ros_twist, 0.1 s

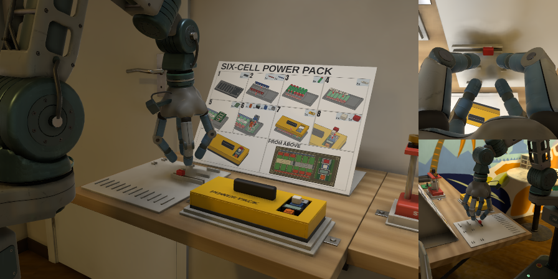R 521 -241 863, 11 -4 -99, 90 43 9, 40, tips 0 -29 158, 30 0 158, 0 29 157, -29 0 158. Base. Camera -248 -485 1095, 94 23 -24, 24 -97 2

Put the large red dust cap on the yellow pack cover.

twist: {linear: {x: 0.002, y: 0.000, z: -0.078}, angular: {x: 0.00, y: 0.00, z: 0.00}}
gripper: {position: 0.039}
thumb: {thumb_x: 0.000, thumb_y: 0.000, thumb_z: 0.000}
index: {index_x: 0.000, index_y: 0.000, index_z: 0.000}
middle: {middle_x: 0.000, middle_y: 0.000, middle_z: 0.000}
ring: {ring_x: 0.000, ring_y: 0.000, ring_z: 0.000}
cmd_vel: {linear: {x: 0.000, y: 0.000}, angular: {z: 0.00}}
